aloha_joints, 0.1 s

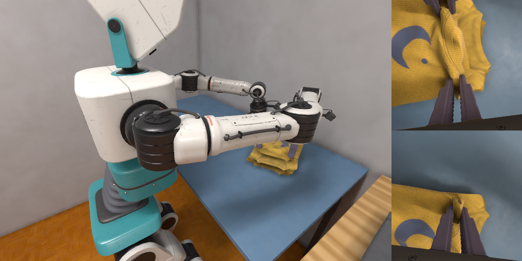R joints 87 19 -93 46 -89 85 93, 625 -204 74, 0 0 -100, -91 -42 0, 13. L joints 85 -6 -91 48 -91 76 -12, 567 -81 73, 7 -16 -98, -91 -41 0, 10. Torso joints 330. Base. Camera -33 -520 555, 43 75 -50, 85 -52 -4
[1.488, -0.102, -1.592, 0.832, -1.586, 1.335, -0.213, 0.08, 1.519, 0.331, -1.626, 0.805, -1.556, 1.484, 1.616, 0.10, 0.330, 0.000, 0.000, 0.000]

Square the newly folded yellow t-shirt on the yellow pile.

[1.504, -0.105, -1.583, 0.823, -1.577, 1.351, -0.220, 0.05, 1.535, 0.316, -1.623, 0.783, -1.552, 1.504, 1.613, 0.06, 0.330, 0.000, 0.000, 0.000]
